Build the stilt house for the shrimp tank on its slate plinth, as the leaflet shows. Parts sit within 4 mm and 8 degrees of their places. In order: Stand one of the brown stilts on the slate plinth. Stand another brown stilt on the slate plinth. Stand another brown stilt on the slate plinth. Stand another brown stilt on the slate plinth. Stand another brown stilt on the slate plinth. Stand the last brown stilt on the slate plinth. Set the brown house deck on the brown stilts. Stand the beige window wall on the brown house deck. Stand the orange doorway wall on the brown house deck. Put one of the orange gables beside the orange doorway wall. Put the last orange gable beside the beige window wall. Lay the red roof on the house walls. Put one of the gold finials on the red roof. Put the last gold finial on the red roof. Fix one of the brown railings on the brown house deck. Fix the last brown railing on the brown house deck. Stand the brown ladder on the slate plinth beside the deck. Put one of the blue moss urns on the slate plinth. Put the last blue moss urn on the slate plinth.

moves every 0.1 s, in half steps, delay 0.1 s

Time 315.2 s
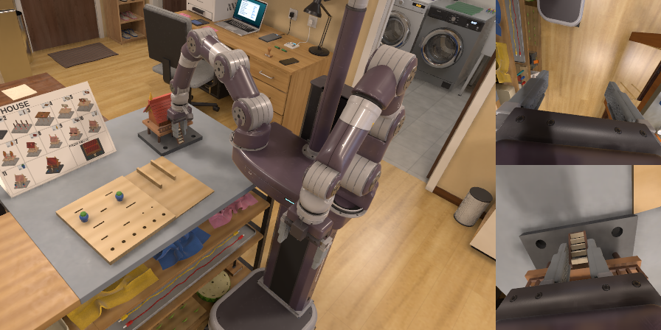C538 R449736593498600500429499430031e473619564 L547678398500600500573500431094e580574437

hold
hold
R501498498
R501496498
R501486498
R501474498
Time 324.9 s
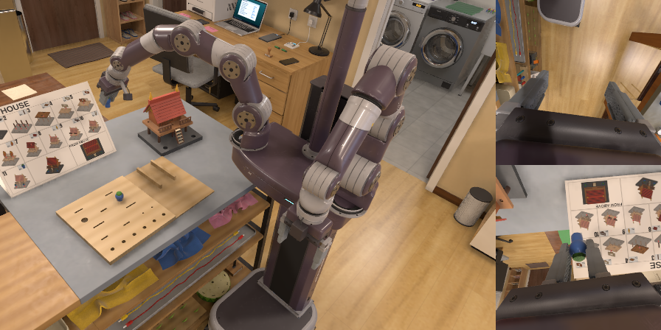C538 R386685569459587528443500418028e465603528 L547678398500600500573500431094e580574436

R580498573499498502500
R586498565500498500500
R591498561507498494500
R596498554507498494500
R598498546498498499500
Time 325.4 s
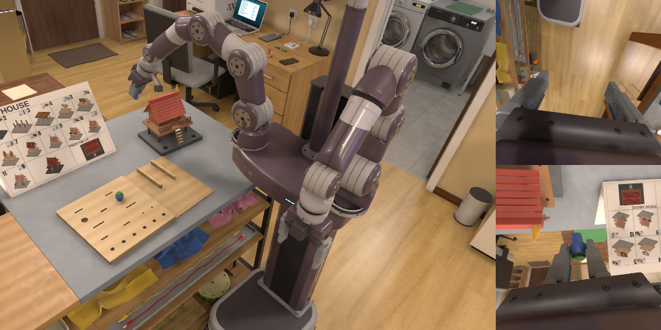C538 R411685590459586530445502417028e480596537 L547678398500600500573500431094e580574436

R600498541495498502500
R602498537497496501500
R604498532
R604498527
R603504527501498498500
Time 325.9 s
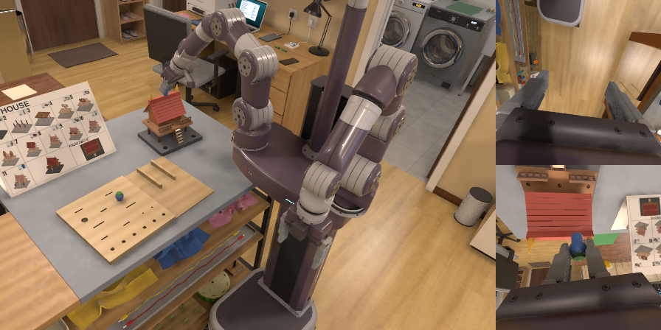C538 R436685600457586527446500416028e493594539 L547678398500600500573500431094e580574437

R603514527
R591534523498498499500
R573562519498498499500
R548586512
R522602504
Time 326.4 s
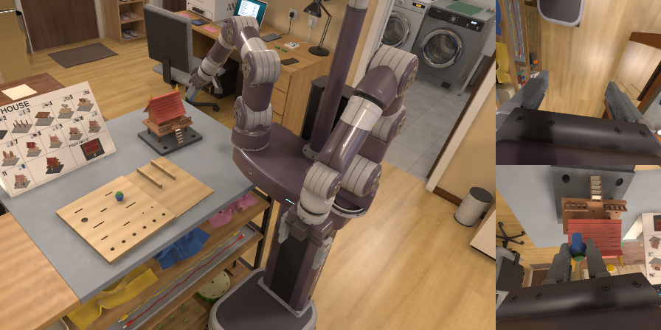C538 R460695606457586526448499415028e504599541 L548678398500600500573500431094e580574437

R505606498
R499608497
R499606497e490582526 Le500502500
R500602496502498501500e489576528 Le500500500
R500586496e490564526
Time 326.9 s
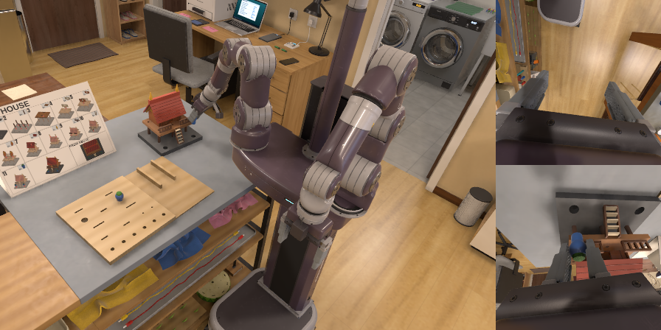C538 R462727607457587526448500415028e502623551 L547678398500600500573500431094e580574437

R497560496e491546518 Le498498499
R497532496e495526511
hold
R500502496
hold
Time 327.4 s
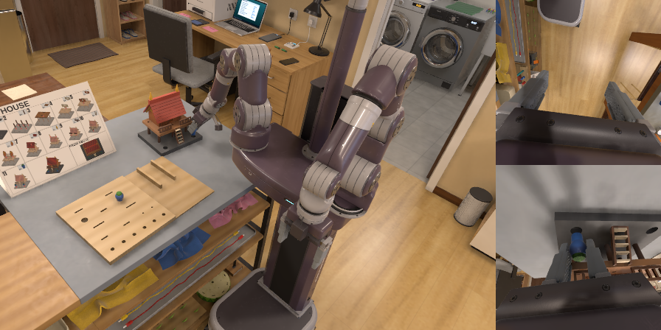C538 R462736607457586526448500414028e501629554 L547678398500600500573500431094e580574436

hold
hold
hold
R498498495
hold
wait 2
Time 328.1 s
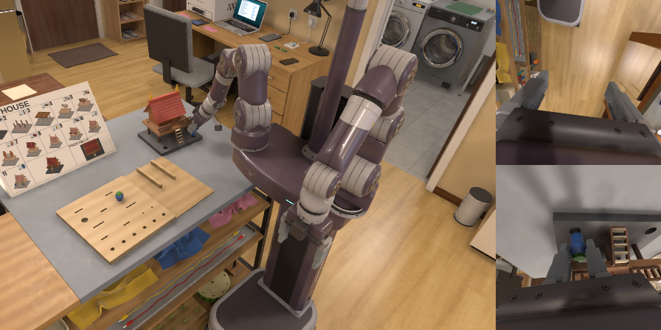C538 R462736606457586526448500414028e500630554 L547678398500600500573500431094e580574437

R503504499
R504510502498500499500
R504508502
R502506501
R501506498
